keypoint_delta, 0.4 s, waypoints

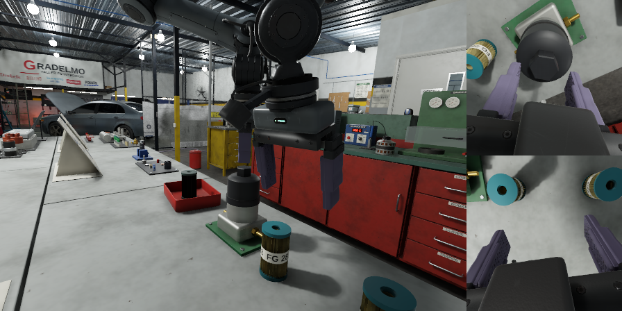R 97 106 326, 19 97 18, 69 0 -73, 93. L 33 108 578, 0 100 0, 10 0 100, 56. Base. Camera 323, 1 18 98, 100 -3 0

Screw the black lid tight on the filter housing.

R500500500 L500450500489500522510500480 B500500500
